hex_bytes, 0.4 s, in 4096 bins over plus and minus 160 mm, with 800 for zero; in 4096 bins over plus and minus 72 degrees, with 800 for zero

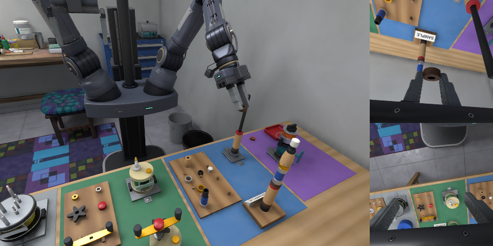R -290 141 622, 0 100 0, 93 0 36, 110. L 200 295 557, 39 76 -52, 80 1 60, 27. Base. Camera 583, 3 56 83, 100 -6 0

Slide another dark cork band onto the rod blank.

8008008008008008000007FDAA26296F77FB6D4FCF800800800
